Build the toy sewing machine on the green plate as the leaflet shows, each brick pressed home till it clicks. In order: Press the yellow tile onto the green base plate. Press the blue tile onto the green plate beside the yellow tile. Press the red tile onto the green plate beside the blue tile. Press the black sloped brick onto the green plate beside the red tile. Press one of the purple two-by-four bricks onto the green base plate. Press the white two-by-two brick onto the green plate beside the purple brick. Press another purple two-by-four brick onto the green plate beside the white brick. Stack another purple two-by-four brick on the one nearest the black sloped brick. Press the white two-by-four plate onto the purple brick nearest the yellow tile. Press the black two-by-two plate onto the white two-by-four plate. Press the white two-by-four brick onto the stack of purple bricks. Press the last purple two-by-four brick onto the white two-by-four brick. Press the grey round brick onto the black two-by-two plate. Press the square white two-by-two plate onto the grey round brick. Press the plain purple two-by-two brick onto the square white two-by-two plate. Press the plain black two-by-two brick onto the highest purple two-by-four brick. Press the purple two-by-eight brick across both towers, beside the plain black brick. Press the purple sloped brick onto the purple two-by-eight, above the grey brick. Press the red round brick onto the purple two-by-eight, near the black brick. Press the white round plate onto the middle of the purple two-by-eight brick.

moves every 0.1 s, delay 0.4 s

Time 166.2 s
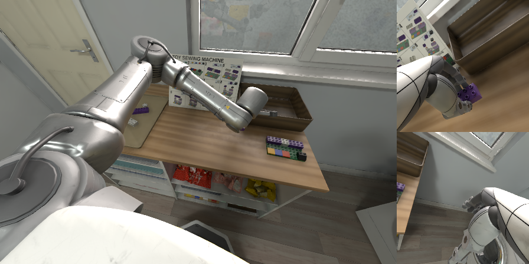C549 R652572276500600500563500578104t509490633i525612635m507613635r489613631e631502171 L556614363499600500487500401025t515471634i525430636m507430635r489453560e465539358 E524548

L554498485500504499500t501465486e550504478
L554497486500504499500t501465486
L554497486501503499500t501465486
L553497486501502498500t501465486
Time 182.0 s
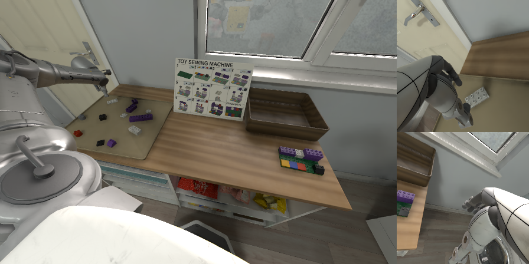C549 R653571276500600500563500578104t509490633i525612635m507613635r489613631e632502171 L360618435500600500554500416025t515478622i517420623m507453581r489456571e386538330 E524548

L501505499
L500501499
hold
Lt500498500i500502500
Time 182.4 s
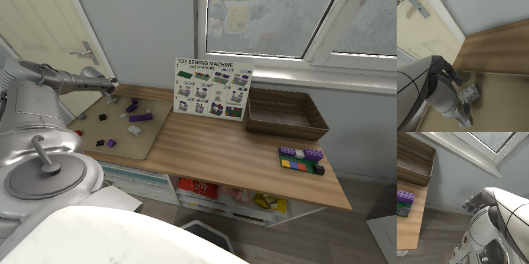C549 R653571276500600500563500578104t509490633i525612635m507613635r489613631e632502171 L360630438500600500555500416025t515478622i517420623m507453581r489456571e391546334 E524548

Lt501495500i501505500
hold
Lt501495500i501505500
Lt501495500i500505500
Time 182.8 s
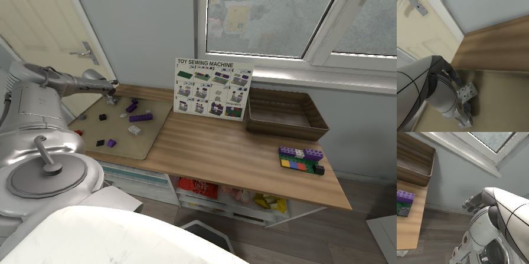C549 R653571276500600500563500578104t509490633i525612635m507613635r489613631e632502171 L360632438500600500555500416025t515478622i517420623m507453581r489456571e391548335 E524548

Lt501495500
Lt500499500i500505500
Lt500498499i500502499m500500499
Lt500496499i501504498m500500497r500500498
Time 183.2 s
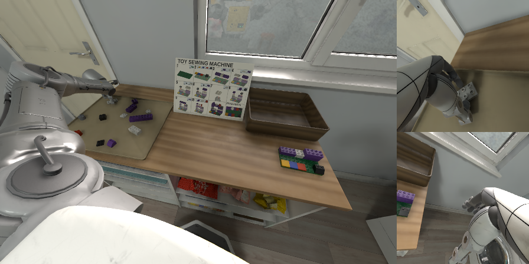C549 R653571276500600500563500578104t509490633i525612635m507613635r489613631e632502171 L360632438500600500555500416017t516473622i518426623m507453581r489456571e391548335 E524548

Lt500495499m500500496r500500497
Lt500494499i500504499r500500497
Lt500495499i500504499m500500497r500500497
Lt500495499m500500497r500500497
Lt500495499m500500497
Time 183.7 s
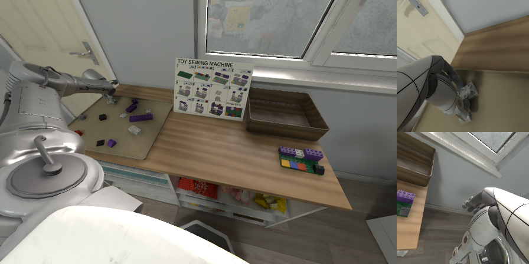C549 R653571276500600500563500578104t509490633i525612635m507613635r489613631e632502171 L360631438500600500555500416013t516471622i518429623m507453578r489456570e391548335 E524548

Lt500495499r500499498
hold
hold
L501490499
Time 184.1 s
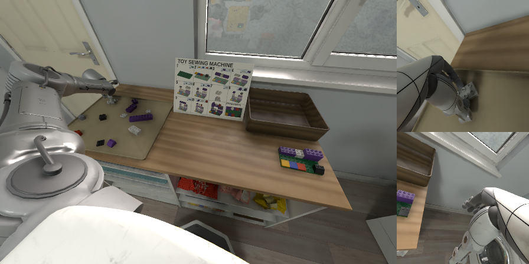C549 R653571276500600500563500578104t509490633i525612635m507613635r489613631e632502171 L360631438500600500555500416013t516470622i518429623m507453574r489456566e391548335 E524548

L504480497500501500500
L519476490500502500500t500494499i501505499m500500499
L536478482500503500500t500494498i501506498m500499498r500500499e484470481
L548482477500504500500t500493498i501507498m500499498r500499498e484473480
L552485476500505499500t500492497i501509497m500499497r500499497e487478482
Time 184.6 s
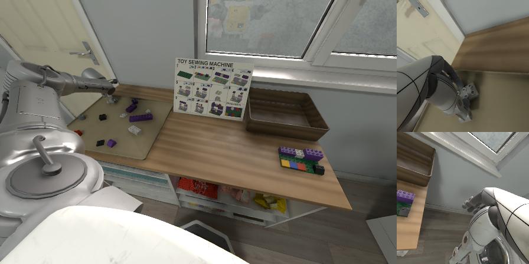C549 R653571276500600500563500578104t509490633i525612635m507613635r489613631e632502171 L360629438500600500554500416013t516470622i518429623m507453573r489455565e391547334 E524548

L553487476500506499500t500492497
L553488476499506499500t500492498m500500498r500499498
L553489475499506499500t500492498m500500498
L554489475499506499500t500491498
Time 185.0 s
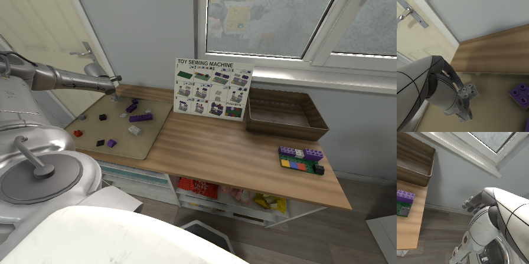C549 R653572276500600500563500578104t509490633i525612635m507613635r489613631e632502171 L375621431499600501550501414013t516470622i518429624m507452571r489455563e384536327 E524548

L554490475499506499500t500491498r500500499
L554492475499506499500t500491497
L553494475499506499500t500491497
L553496475499506500500t500491497e505496505
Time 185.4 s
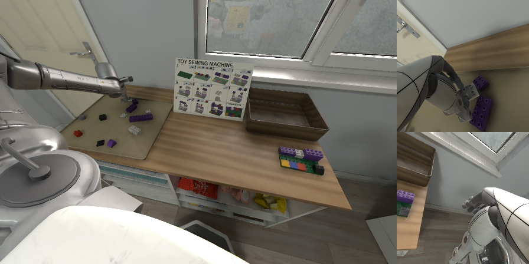C549 R653572276500600500563500578104t509490633i525612635m507613635r489613631e632502171 L397617421499600501543501410013t516470622i518429624m507452568r489453561e380530321 E524548

L553497475499506500500t500491498
L554498475499506499500t500491498
L554501475499506499500t500491498
L553502475500506500500t500491497
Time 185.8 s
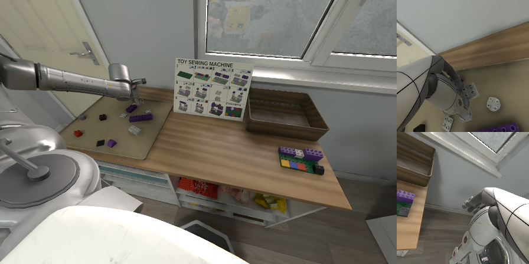C549 R653572276500600500563500578104t509490633i525612635m507613635r489613631e632502171 L419614411500600501535501406013t516470622i518429624m507452568r489454560e379529319 E524548

L552504475500506500500t500491497
L552505474499505500500t500491497e520506523
L552506475499505499500t500491497e524506525
L553507475500506499500t500492497e527508526
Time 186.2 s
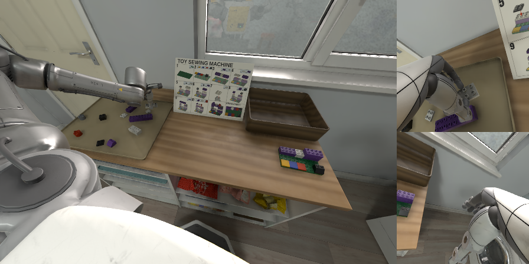C549 R653571276500600500563500578104t509490633i525612635m507613635r489613631e632502171 L441613401500600500527501404013t516470623i518429624m507452568r489454560e382529323 E524548

L552507475500506500500t500492497
L552505476499506500500t500492497
L552504477499506500500t500491498
L553503477500505500500t500491498e540509527
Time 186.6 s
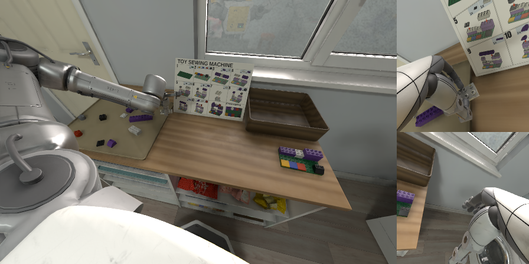C549 R653572276500600500563500578104t509490633i525612635m507613635r489613631e632502171 L463616390500600500520500402013t516470623i518429624m507452568r489454560e390532332 E524548

L553502477500505499500t500491498e544508525
L553501477500506499500t500491497e546510522
L553501477499506500500t500491497e547509521
L553499478500506500500t500491497e551508518
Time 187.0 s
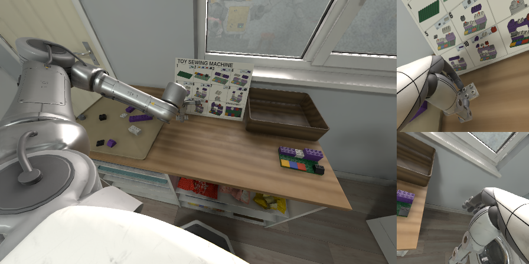C549 R653571276500600500563500578104t509490633i525612635m507613635r489613631e632502171 L486618380499600500512500401013t516470623i518429624m507452568r489454560e403536343 E524548

L553499479500506499500t500491497e551505515
L553500479500506499500t500491497
L554497479500506500500t500491497
L553498479500505500500t500492498e553506506
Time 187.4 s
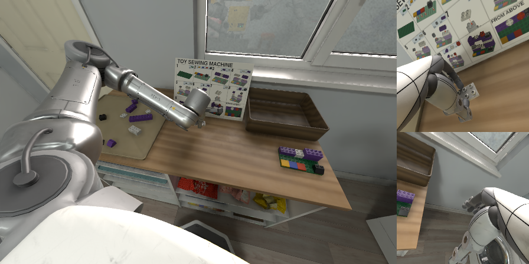C549 R653572276500600500563500578104t509490633i525612635m507613635r489613631e632502171 L508619371500600500504500400013t516470623i518429624m507452568r489454560e422541353 E524548

L553497479500505499500t500492498e553504502
L553496480500506499500t500492498e553504498
L553495480500506500500t500491497e552503496
L553496480500506500500t500491497e552502493
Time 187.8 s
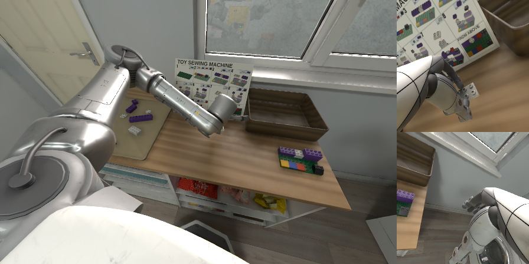C549 R653572276500600500563500578104t509490633i525612635m507613635r489613631e632502171 L531619362499600500495500400013t516470623i518429624m507452568r489454560e444543358 E524548

L553495480500506499500t500491497e552501489
L553496480500505499500t500491497e550501487
L553496480500505499500t500491497
L552496480500506499500t500491497
